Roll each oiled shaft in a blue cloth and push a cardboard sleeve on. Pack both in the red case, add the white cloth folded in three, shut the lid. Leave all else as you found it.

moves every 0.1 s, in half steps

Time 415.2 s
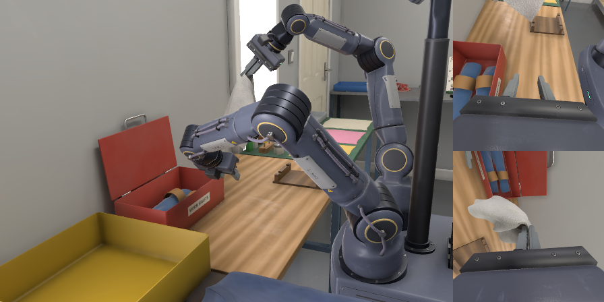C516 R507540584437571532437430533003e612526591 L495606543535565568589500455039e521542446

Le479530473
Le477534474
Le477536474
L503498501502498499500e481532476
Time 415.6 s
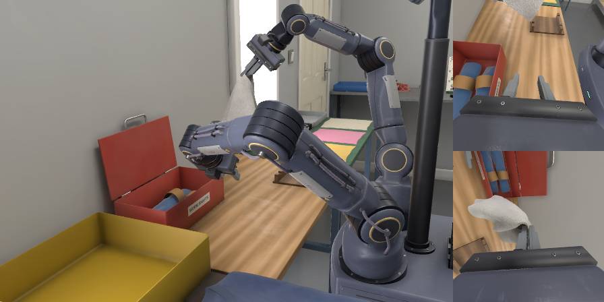C516 R507540584437571532437430533003e612526591 L495606543535565568589500455039e516549440

L504496503504496500500e491518482
L507496505506492499500e502504486
L511494508509486500500e511498483
L515490510512482498500e516496478
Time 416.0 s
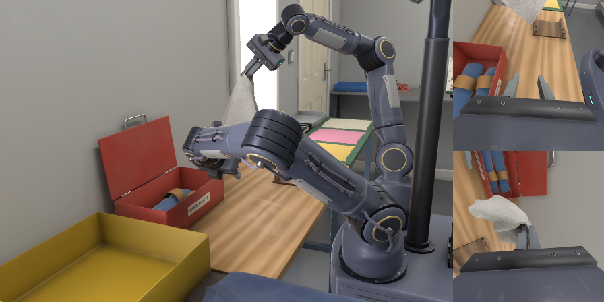C516 R507540584437571532437430533003e612526591 L496606544531561573592501460039e516551436

L515488512517478498500
L516488514519476497500
L516488514521474496500
L516486514521472496500
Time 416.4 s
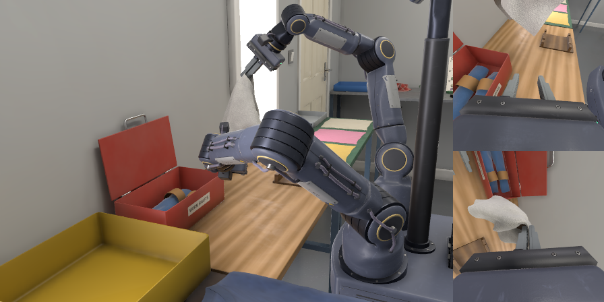C516 R507540584437571532437430533003e612526591 L498604547519551584597503476039e520550430

L516486514521472496500
L519486515521472498500
L516486514521474498500
L515486512519474497500
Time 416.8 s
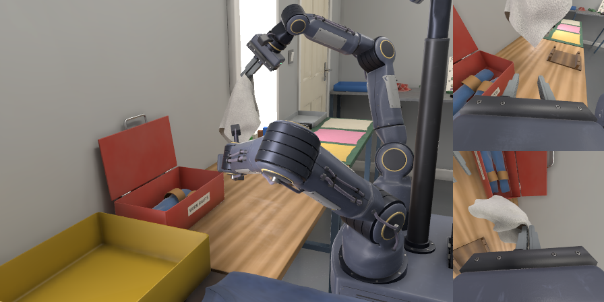C516 R507540584437571532437430533003e612526591 L502601550502537593600503497039e521554424

L515486510519474497500
L515486512520474499500
L512488514521474501500
L511486517521474505500
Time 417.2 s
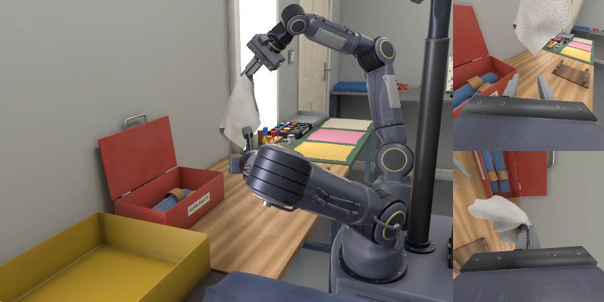C516 R507540584437571532437430533003e612526591 L504598553484524596599501516039e516564421

L509486518520472508500
L508486516520472508500
L508486516518472509500
L507486514518474509500
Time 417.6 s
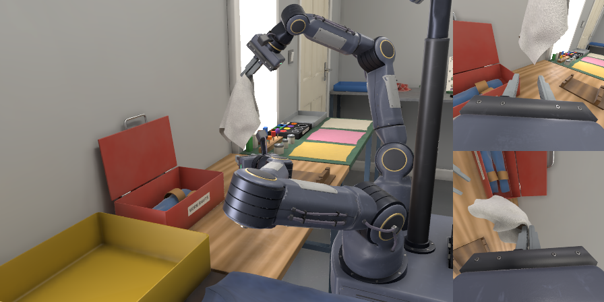C516 R507540584437571532437430533003e612526591 L506596556464509593593503535039e505576428

L507486514518474509500
L507488514518474509500
L508486516518472509500
L507486514518472509500
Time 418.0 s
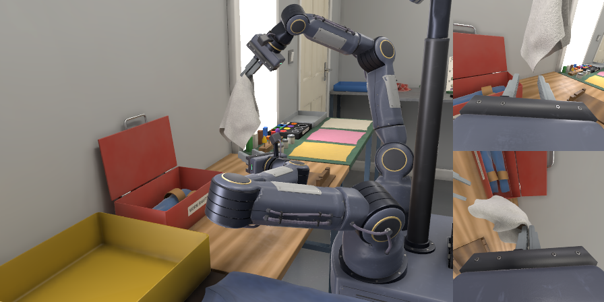C516 R507540584437571532437430533003e612526591 L507593560448495585585503553039e495583446

L508488511518476509500
L506490508515480508500
L505492504511484503500
L504494503505490502500
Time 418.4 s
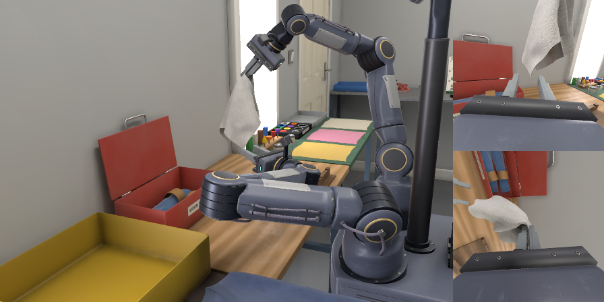C516 R507540584437571532437430533003e612526591 L508591562436484575576500564039e491588463

hold
hold
hold
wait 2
L500500500
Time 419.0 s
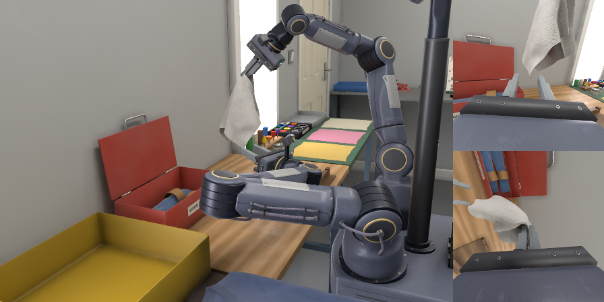C516 R507540584437571532437430533003e612526591 L508591562435483574575500566039e491588465

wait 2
L502498499
hold
L501498502
L498496505
L494496510
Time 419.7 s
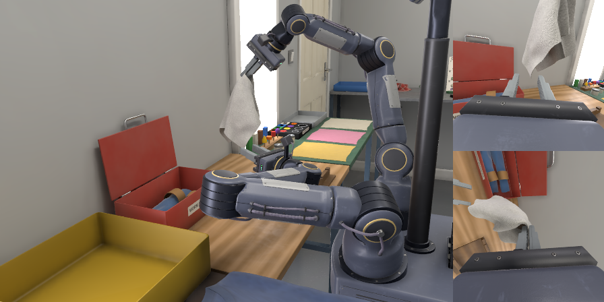C516 R507540584437571532437430533003e612526591 L508591563435483574575500566039e491588465

L490494515
L487494518e499506503
L486492521
L486492521
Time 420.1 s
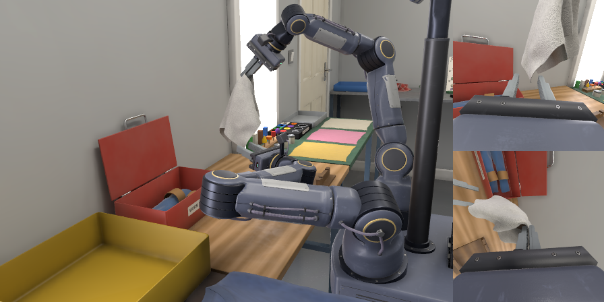C516 R507540584437571532437430533003e612526591 L505590566435483574575500566039e491589466

L488492520
L490494519
L491494514
L495496507
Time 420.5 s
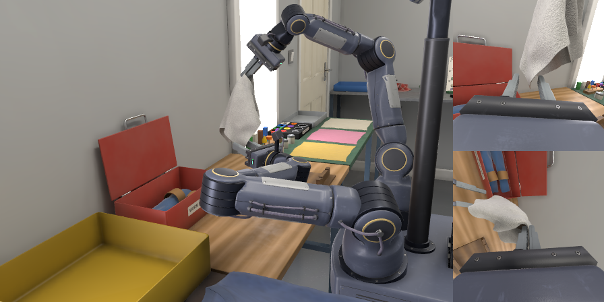C516 R507540584437571532437430533003e612526591 L502589570435483574575500566039e491588467

hold
hold
L502498499501500502489
hold
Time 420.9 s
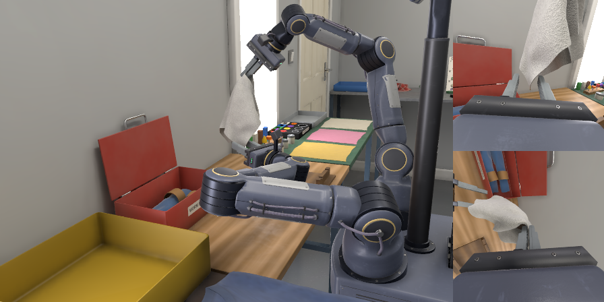C516 R507540584437571532437430533003e612526591 L502589571435482574575500566039e491588467

hold
hold
L502500499500500500490
hold
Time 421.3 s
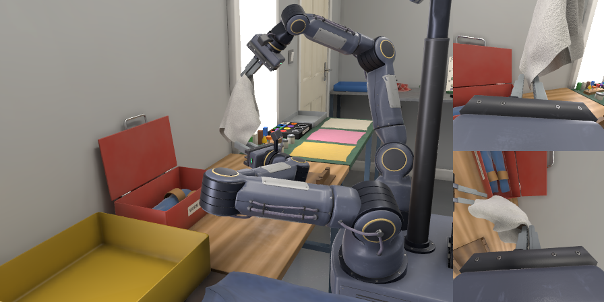C516 R507540584437571532437430533003e612526591 L502589571435482574575500566018e491588467

hold
L502498499500500500492
hold
L502498499500500500490
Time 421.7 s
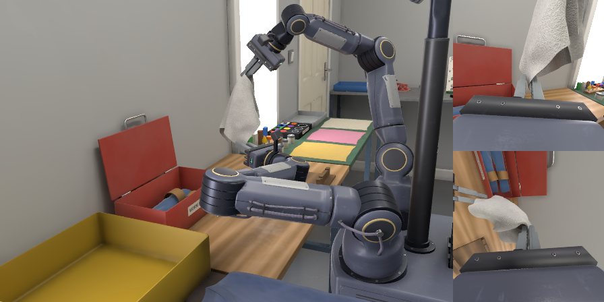C516 R507540584437571532437430533003e612526591 L502589571435482574575500566004e491588467

hold
hold
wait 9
R502500499 L503498496498500501500
R502502499 L501494493494500501500
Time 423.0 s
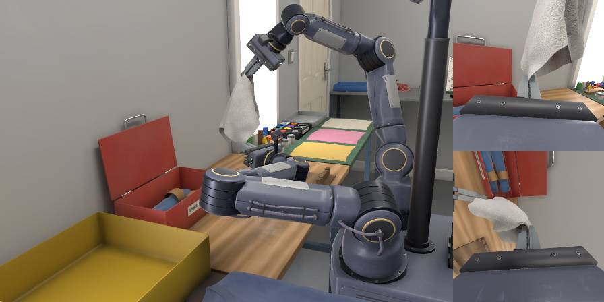C516 R507540584437571532437430533003e612526591 L502589571435483574575501566002e491587467

R503504501 L497490490488500504500
R504506503 L495488487485500506500
R506510503 L494486485479500507500e514456461
R506512503 L495482482475500509500
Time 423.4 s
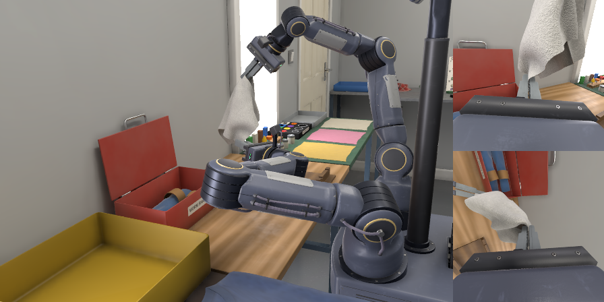C516 R507541585437571532437430533003e614526591 L500587568436489576575510565002e493580461

R505512502 L493480479472502508500
R505512504 L492478477471502509500
R505514504 L491480475471502509500
R505514504 L492480477471500509500e545436452
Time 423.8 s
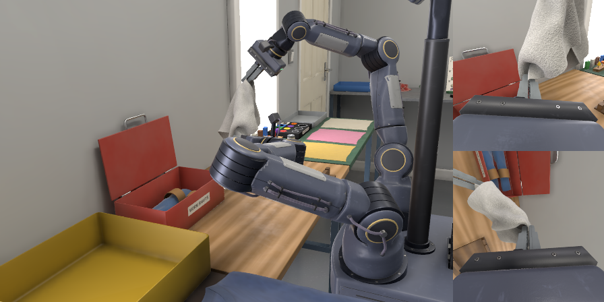C516 R508544586437571532437430533003e616526591 L499583564437501578575528560002e501565450

R506514503 L492480477473500509500e547440455
R506512503 L492480480473500509500e551438460
R506514503 L491478478472500508500e561436461
R505518504498498501500 L491476478471502509500
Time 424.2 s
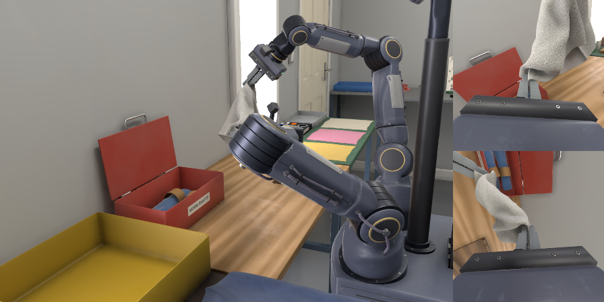C516 R509547587437571532437430533003e618526591 L496579559437513576573543553002e512553442

R504522503 L493472479471502509500
R504524500496496500500 L493470483472502510500
R504528498493494499500 L495466487471500509500e583438490
R504532498491494500500 L494462489471500509500
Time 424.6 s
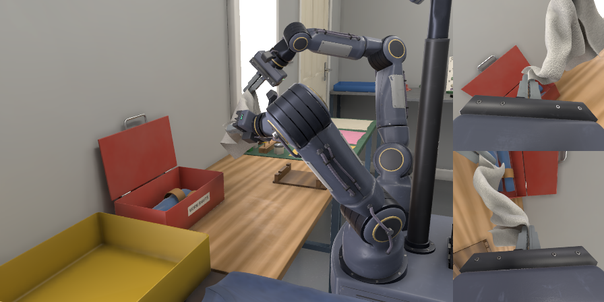C516 R509553587436572528436431533003e621525591 L495573555436525573570558541002e529539437

R503534496491494500500 L495460491472500508500
R504536495491492500500 L498458492473502509500
R504536495491492500500 L498460492473502509500
R503534496491492500500 L495460491473500509500
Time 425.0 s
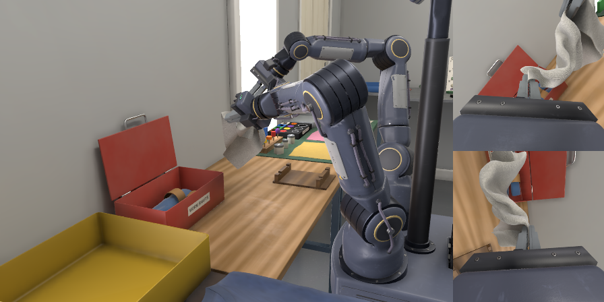C516 R509561587435574520434433535003e624525590 L494565554435535568566569528002e545530438

R502532495491492500500 L495460491473500509500e491502505
R503532496491492500505 L496462493472502508500e427536498
R502526495491492500500 L499476494482502505500e387560500
R500522496491494500500 L497490495e416548503
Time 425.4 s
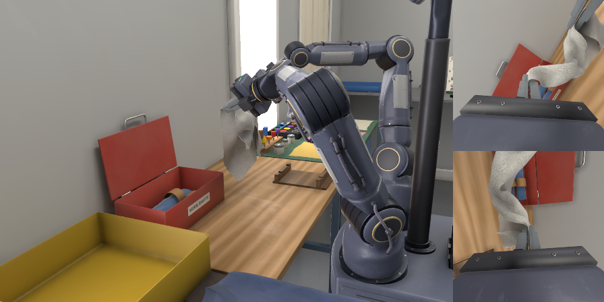C516 R509568586434575511432435535003e625525590 L493558553434543561563576515002e533536439

Le465520502
R505502497497498499500
R504498498
L502500499
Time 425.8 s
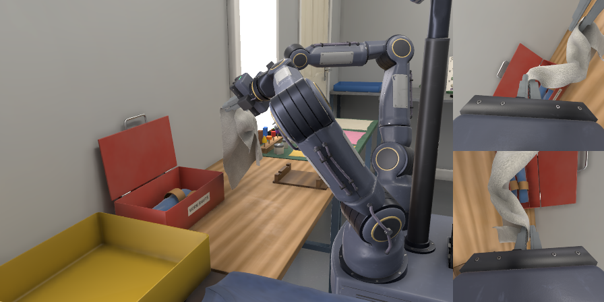C516 R509569585434575508431437536007e626525590 L493557552433543561563576515002e529538439

hold
hold
hold
hold
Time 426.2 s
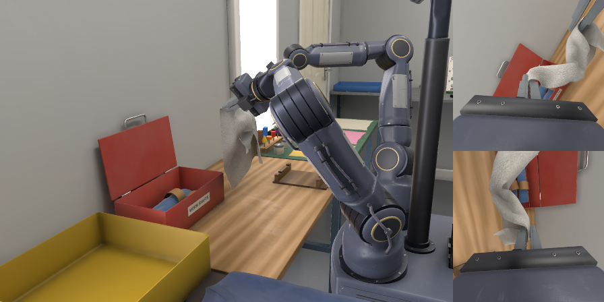C516 R509569585435575508431437536007e625525590 L492557552433543561563576515002e529538439

hold
hold
hold
hold
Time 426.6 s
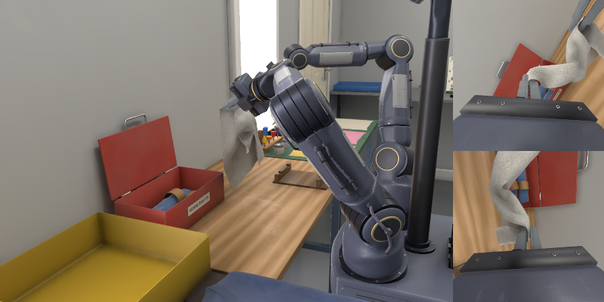C516 R509569585435575508431437536007e625525590 L492557552433543561563576515002e529538439

hold
hold
hold
hold
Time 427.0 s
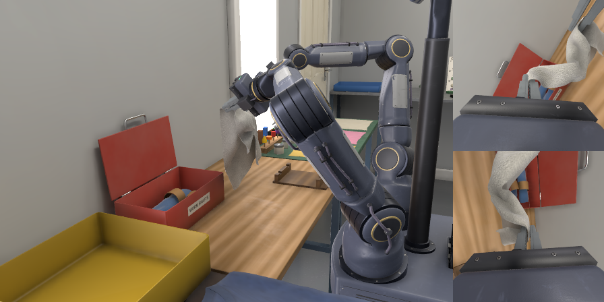C516 R509569585435575508431437536007e625525590 L492557552433543561563576515002e529538439

hold
hold
hold
hold
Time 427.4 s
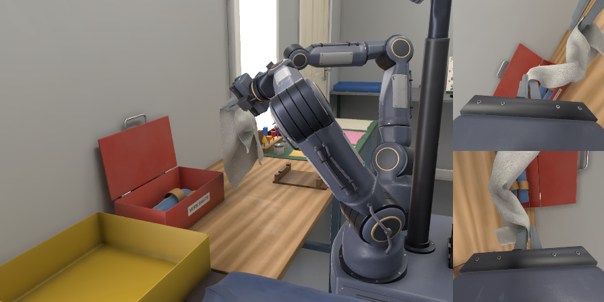C516 R509569585435575508431437536007e625525590 L492557552433543561563576515002e529538439

hold
hold
hold
hold
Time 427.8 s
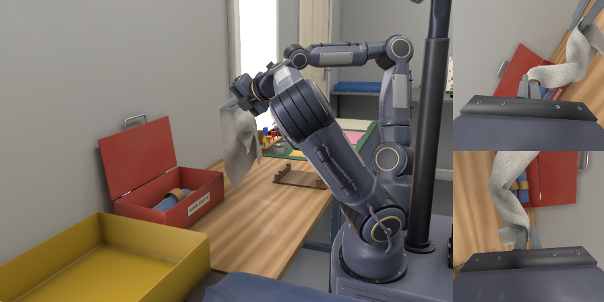C516 R509569585435575508431437536007e625525590 L492557552433543561563576515002e529538439

hold
hold
hold
hold
